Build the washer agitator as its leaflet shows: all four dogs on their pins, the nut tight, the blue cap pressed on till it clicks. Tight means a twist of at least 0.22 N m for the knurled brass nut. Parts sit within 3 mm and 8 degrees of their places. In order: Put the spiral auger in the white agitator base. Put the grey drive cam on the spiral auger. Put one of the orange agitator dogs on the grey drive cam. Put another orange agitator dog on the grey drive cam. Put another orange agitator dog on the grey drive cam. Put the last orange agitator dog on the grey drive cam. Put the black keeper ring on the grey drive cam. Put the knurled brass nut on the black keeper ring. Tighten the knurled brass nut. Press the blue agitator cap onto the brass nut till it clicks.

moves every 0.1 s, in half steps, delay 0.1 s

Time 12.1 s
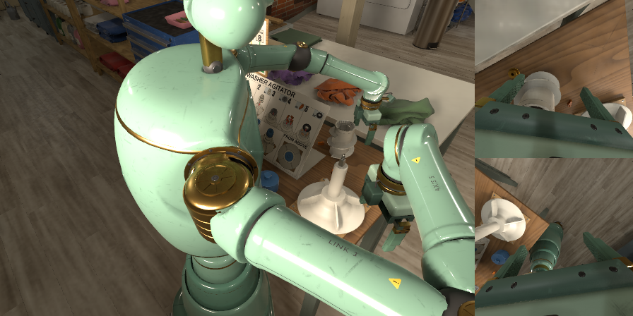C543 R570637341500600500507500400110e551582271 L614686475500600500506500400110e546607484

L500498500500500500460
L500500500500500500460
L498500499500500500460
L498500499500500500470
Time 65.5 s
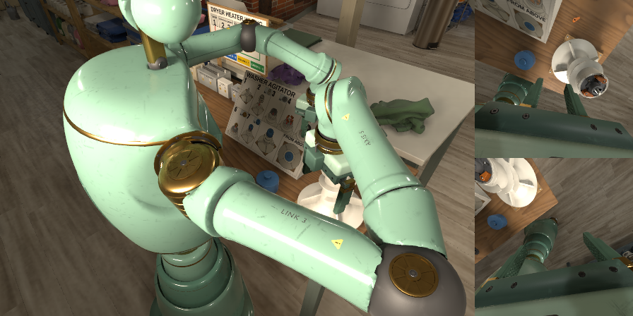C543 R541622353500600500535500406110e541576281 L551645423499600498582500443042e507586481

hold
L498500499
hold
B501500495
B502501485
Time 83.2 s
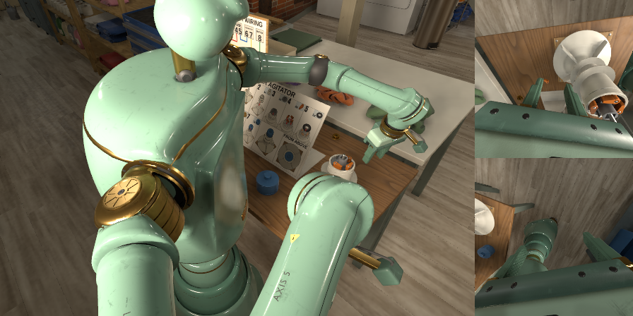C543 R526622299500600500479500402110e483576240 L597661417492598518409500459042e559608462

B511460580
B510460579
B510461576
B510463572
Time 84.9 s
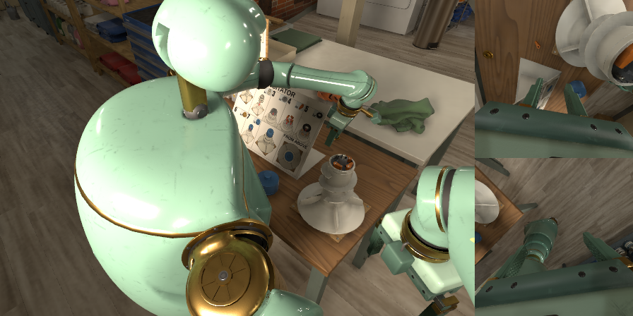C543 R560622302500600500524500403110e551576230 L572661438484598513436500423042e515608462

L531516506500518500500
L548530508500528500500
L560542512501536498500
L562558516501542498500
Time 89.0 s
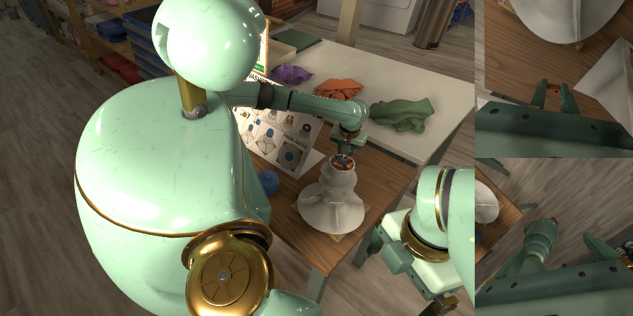C543 R560622302500600500524500403110e551576230 L590684445513598516420501559026e514623456

L490402472500576500500
L483404468500576500500
L478404465499576502500
L471408461499576502500
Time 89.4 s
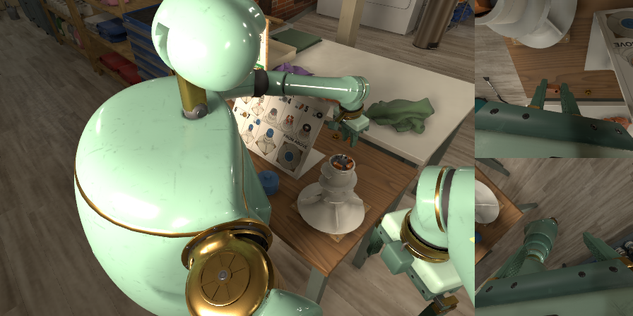C543 R560623302500600500524500403110e551576230 L588663440519598507463500593026e510615463

L464412457500576500500
L457420449500576500500
L452430442501576503500
L446456432501576503500
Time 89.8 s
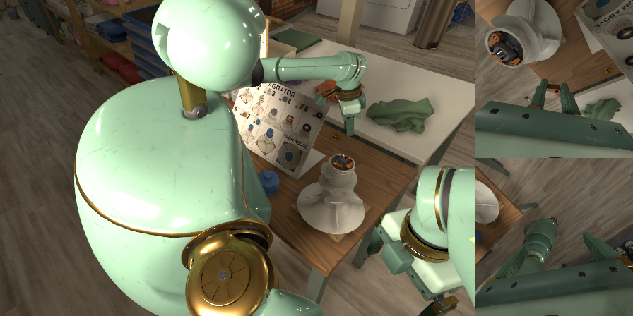C543 R560622302500600500524500403110e551576230 L581645431521598497516500599026e508608467

L446484425499574502500
L455522432499568502500
L471552450499556502500
L486560472499534502500
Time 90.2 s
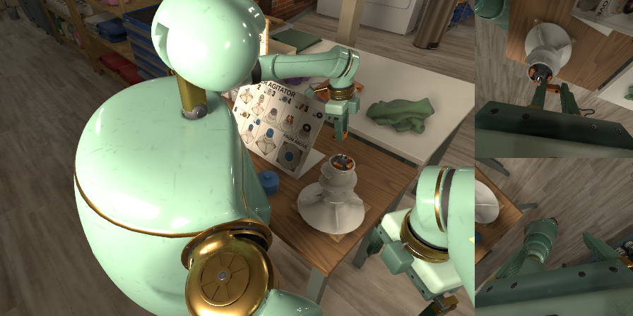C543 R560622302500600500524500403110e551576230 L571641417516598488563499578026e508608467

L495548488
L499524497
L498508499
hold
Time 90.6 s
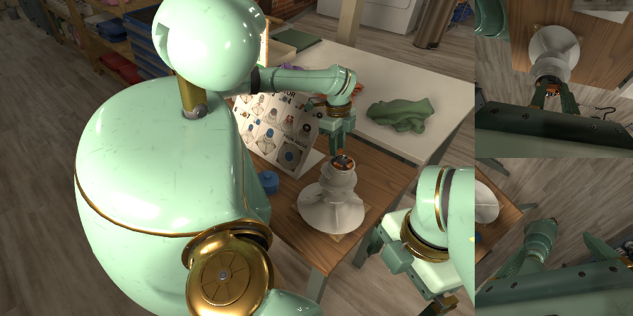C543 R560622302500600500524500403110e551576230 L569651413513598485574500567026e507615465

hold
hold
L496498500
L491500500
L491502500
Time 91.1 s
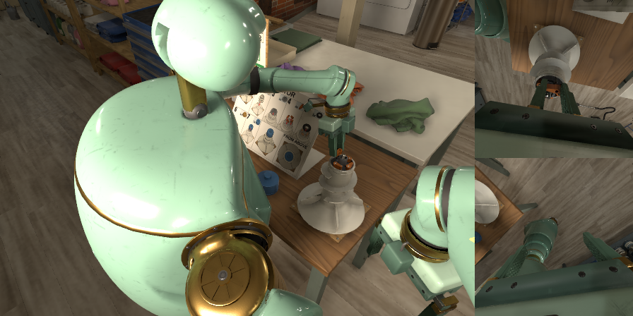C543 R560622302500600500524500403110e551576230 L568651413513598485574500567026e507616465

L496504500
L500508500
L500510500
L500510500
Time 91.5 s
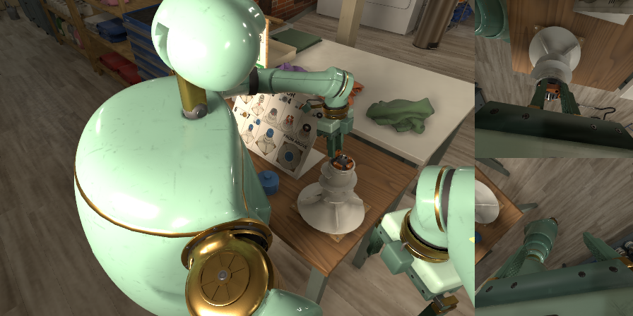C543 R560622302500600500524500403110e551576230 L568652413513598485574500567026e506616465

L498510499
L498510499
L500510500
L500510500
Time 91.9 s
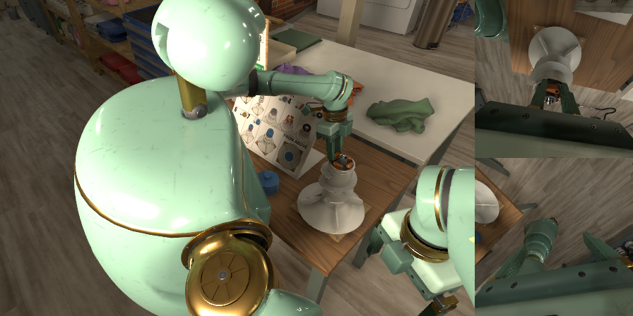C543 R560622302500600500524500403110e551576230 L568655413513598485574500567026e506618465

L500508500
L498504499498502499500
hold
hold
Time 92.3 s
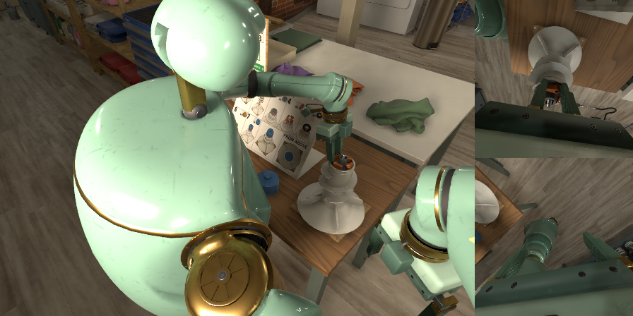C543 R560622302500600500524500403110e551576230 L568656413513598484574500567026e505618464

L500500500
hold
hold
hold
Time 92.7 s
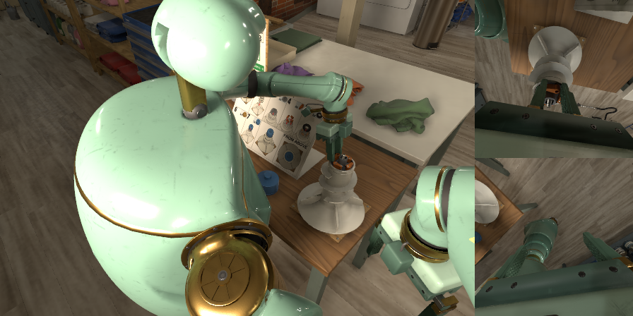C543 R560622302500600500524500403110e551576230 L568656413513598484574501567026e505618465

hold
hold
L498500499500500500514
L498500499500500500509
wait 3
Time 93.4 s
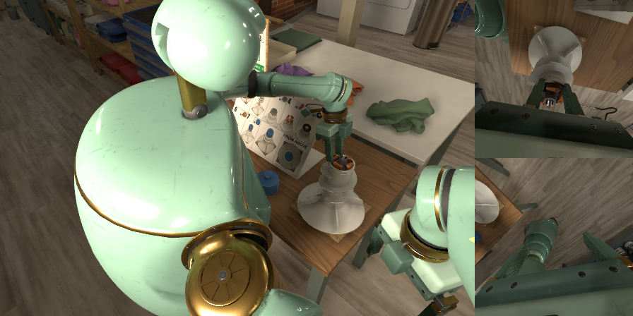C543 R560622302500600500524500403110e551576230 L568656413513598484574501567035e505618465

hold
L499494502
L495480504502496501500
L481476514502490501500
L455494532502480501500
L429516550502470501519
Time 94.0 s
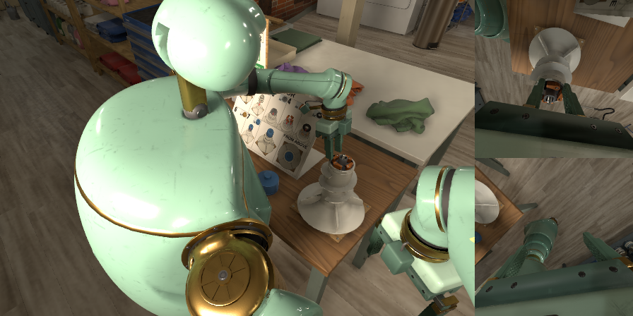C543 R560623302500600500524500403110e551576230 L566653414513598486572500569035e504616466

L408532564503460504500
L400538570503456506500
L396540573503454506500
L396540573502452505500
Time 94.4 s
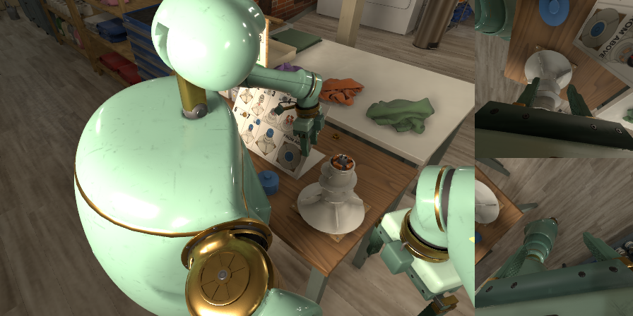C543 R560622302500600500524500403110e551576230 L549658426515599491552500586054e485613475

L393542574502452505500
L394542572502454505500
L396542573502454505500
L397542571501454507500
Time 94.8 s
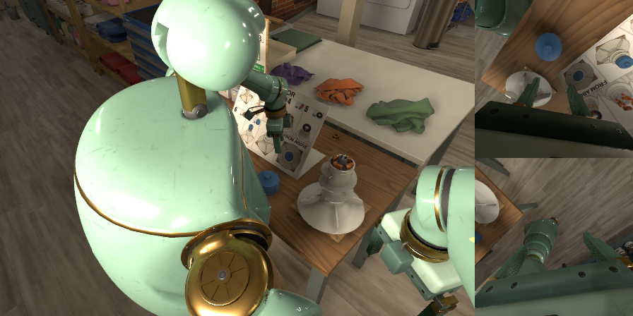C543 R560622302500600500524500403110e551576230 L527667442513599498519500598054e459598480

L395542570499452506500
L395542570499452506500
L397544571500452504500
L397544571500454504500
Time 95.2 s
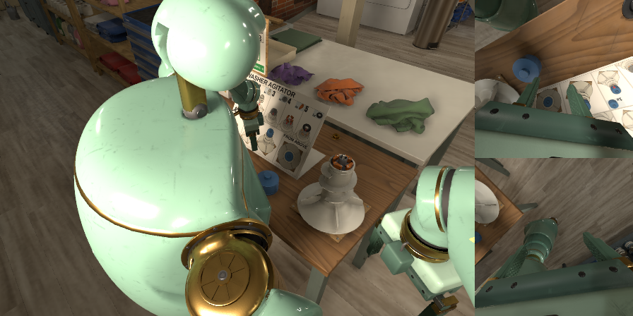C543 R560622302500600500524500403110e551576230 L505676456509600501485500599054e447577478

L398546569499454506500e477466487
L398546569497452505500e482484490
L398548569497454505500
L396548569497454505500
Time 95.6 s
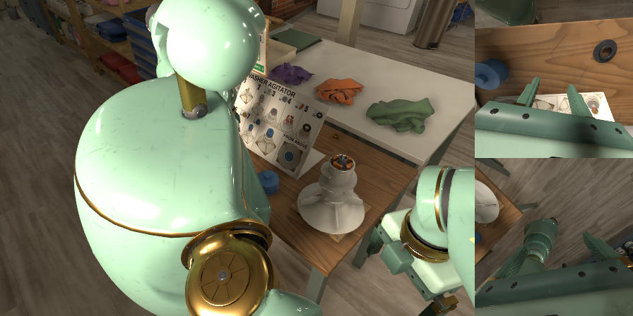C543 R560622302500600500524500403110e551576230 L483686471505600503453500588054e443569475

L400550566497454505500
L407548561498456504500
L420544554498462504500
L440542542499472502500
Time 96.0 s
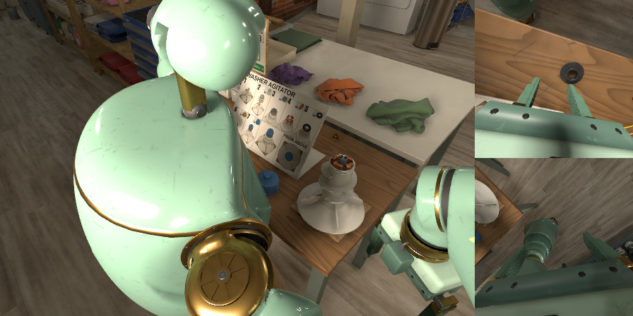C543 R560622302500600500524500403110e551576230 L462696485501600501427500568054e444571476

L468540526499484502500
L488532509
L499516502
L499504502502500501500
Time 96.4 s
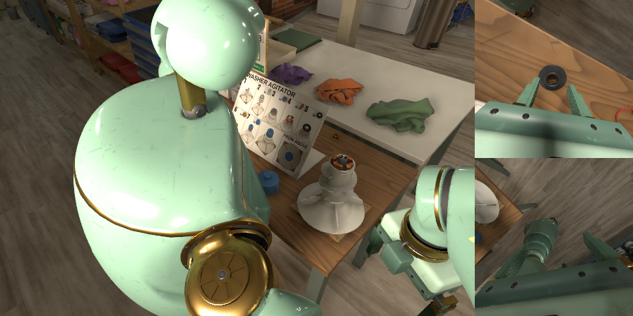C543 R560622302500600500524500403110e551576230 L454705490500600500418500557054e445579478

hold
L500500500
hold
hold
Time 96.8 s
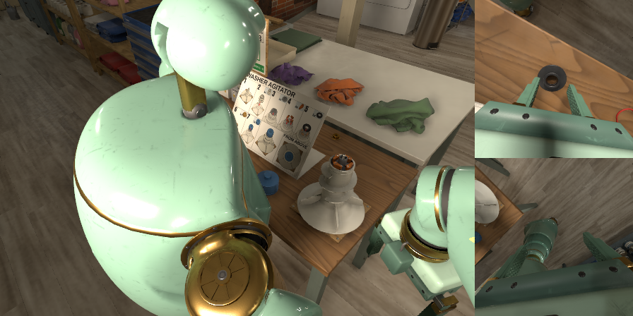C543 R560622302500600500524500403110e551576230 L454705491500600501418499557054e445579478

L503510495
L506522489498500499500
L503528490
L502526496
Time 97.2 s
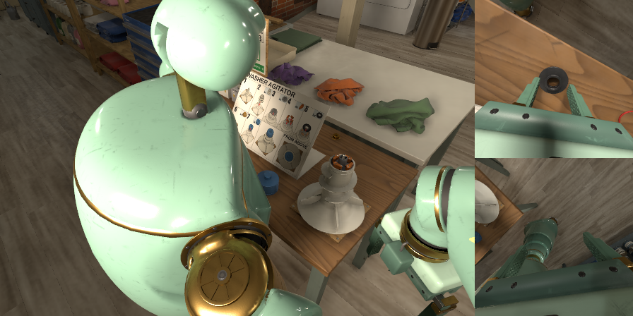C543 R560622302500600500524500403110e551576230 L455708489500600500418500557054e446582478

L498518499
L500506500
hold
hold
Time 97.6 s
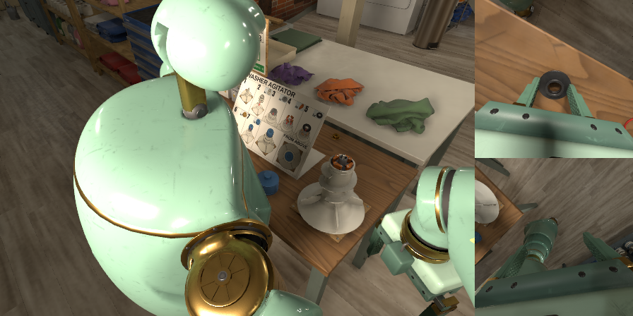C543 R560623302500600500524500403110e551576230 L455711489500600500418500557054e447585479

hold
L500504500500500500460
L500504500500500500460
L501504498498500499460
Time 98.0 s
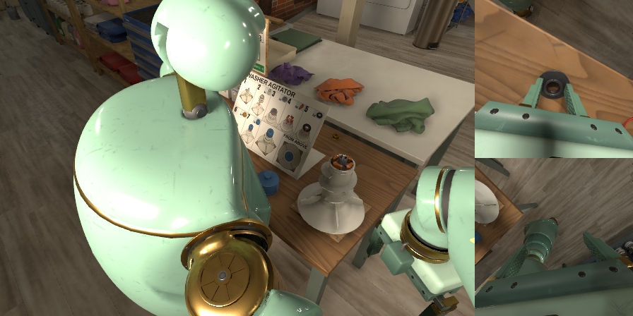C543 R560622302500600500524500403110e551576230 L455711489500600500418499557035e447585479

L501504498498500499490
L501504498498500499490
L501504498500500500490
hold
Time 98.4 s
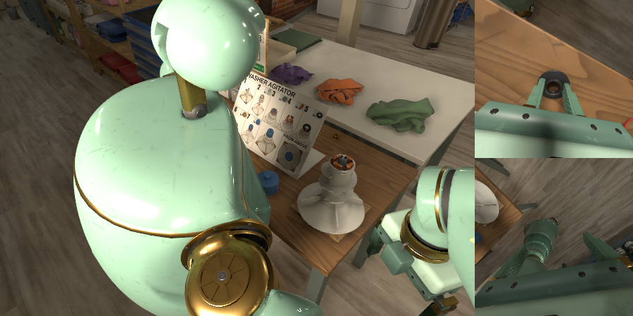C543 R560623302500600500524500403110e551576230 L455711489500600500418500557035e447585479

hold
hold
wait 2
L505486496
L510466490
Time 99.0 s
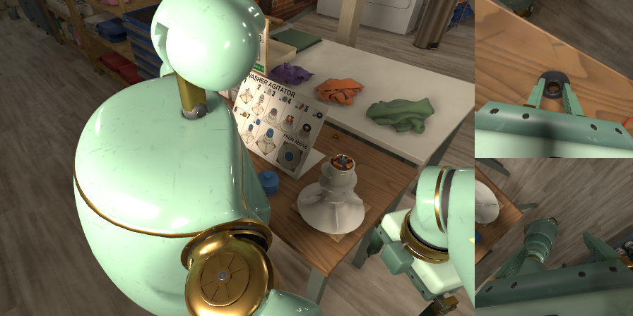C543 R560622302500600500524500403110e551576230 L455711489499600500418499557035e447585479

L532450474
L557446454
L581442440e487464491
L594438433498500499500e482470490
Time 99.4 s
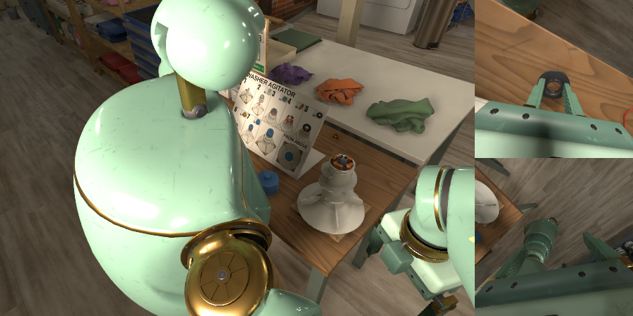C543 R560622302500600500524500403110e551576230 L463701483499600500418499557035e446577478

L597438428
L599438424
L599438424
L601438423
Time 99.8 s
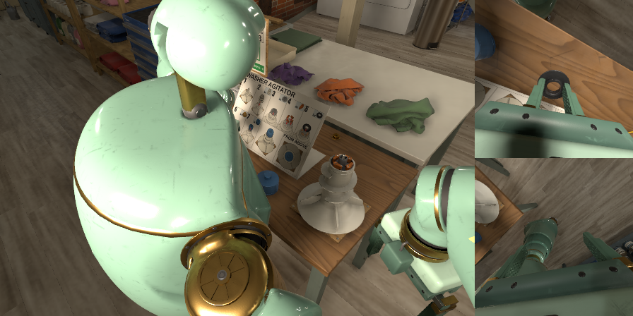C543 R560622302500600500524500403110e551576230 L484688468500600500418500557035e444573476

L600440425
L600440425
L600440425
L601440423
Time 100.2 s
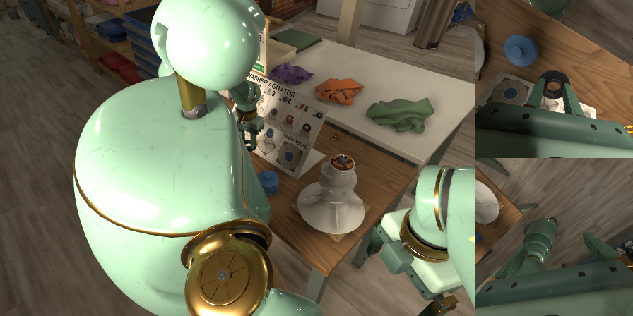C543 R560622302500600500524500403110e551576230 L505675453500600500418500557035e448580479

L599440424
L601440423497502501500e604610498
L601440423
L601440423
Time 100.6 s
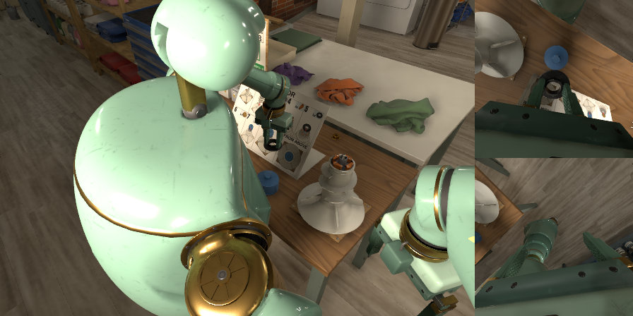C543 R560622302500600500524500403110e551576230 L526662438500600500418501557035e464601480

L602440422
L599442424
L587448434
L575456443
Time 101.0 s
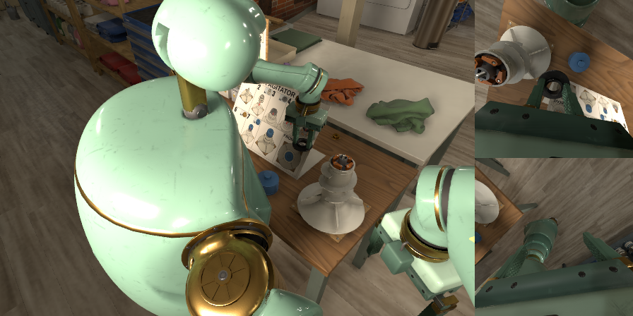C543 R560622302500600500524500403110e551576230 L547650423500600499418500557035e493610474

L555468457
L537476470
L518486485
L505496496501500498500
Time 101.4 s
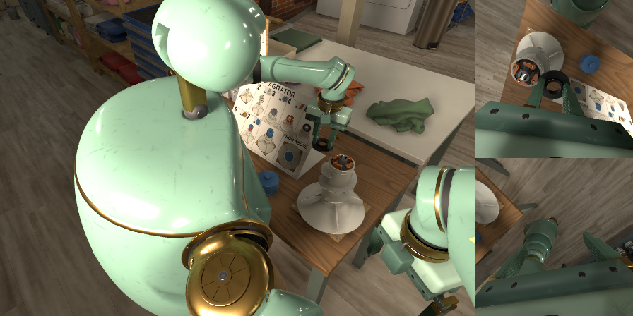C543 R560622302500600500524500403110e551576230 L558644415500600499418500557035e509606467

hold
hold
L514498492
L528498481
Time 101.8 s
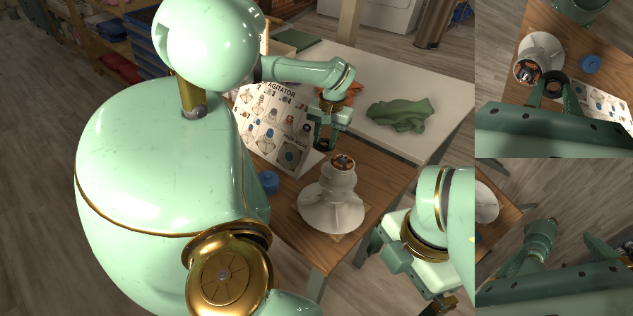C543 R560622302500600500524500403110e551576230 L558644414500600499418501557035e510606466

L541500475
L548502471
L547508473
L540514476
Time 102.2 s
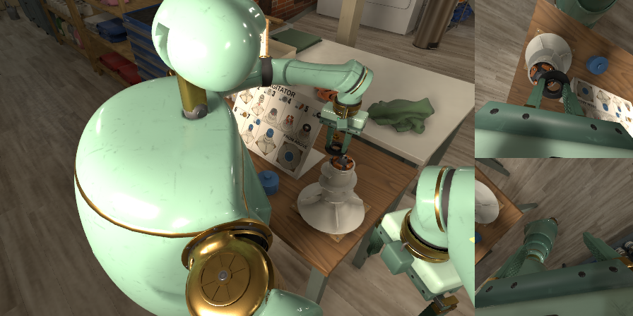C543 R560622302500600500524500403110e551576230 L568644409500600500418500557035e517606461

L524522486
L509524496
L500516500
hold
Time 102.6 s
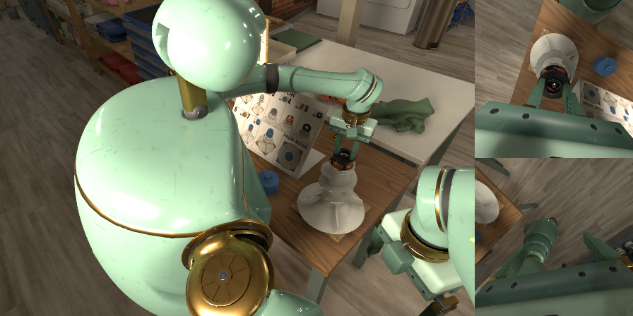C543 R560622302500600500524500403110e551576230 L572649407500600499418500557035e521609456

hold
hold
L499500502
L499504502e497512496
L500506500
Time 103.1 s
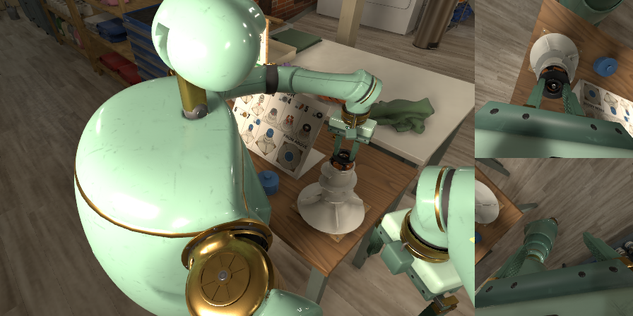C543 R560622302500600500524500403110e551576230 L572649407500600499418501557035e521610456

L498508499
L498510499
L498510499
L500510500
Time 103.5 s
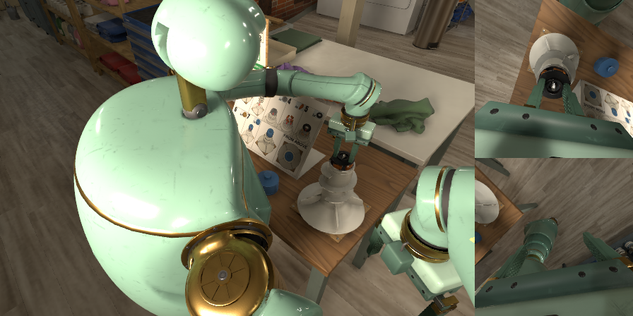C543 R560623302500600500524500403110e551576230 L572651407500600499418500557035e520613455

L500510500
L500508500
hold
L498500499
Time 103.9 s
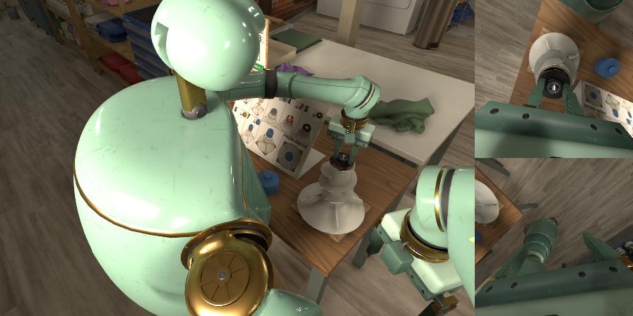C543 R560622302500600500524500403110e551576230 L572653407500600500418500557035e520614455

hold
hold
hold
hold
hold
